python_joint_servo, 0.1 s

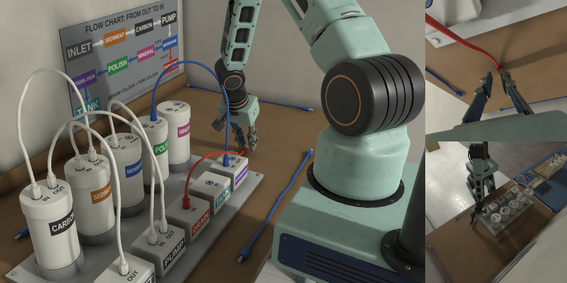R joints 35 51 -2 108 -79 20 -52, 397 -395 29, 0 -45 -89, 100 2 -1, 22. Torso joints 434. Base. Camera -51 606 626, 43 -77 -48, -87 -49 1
arm.servo_j([0.608, 0.892, -0.032, 1.893, -1.371, 0.353, -0.908])
arm.gripper.move(0.022)
torso.move(0.434)
base.move(0.000, 0.000, 0.000)

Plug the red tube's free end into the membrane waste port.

arm.servo_j([0.557, 0.921, -0.077, 1.890, -1.448, 0.333, -0.811])
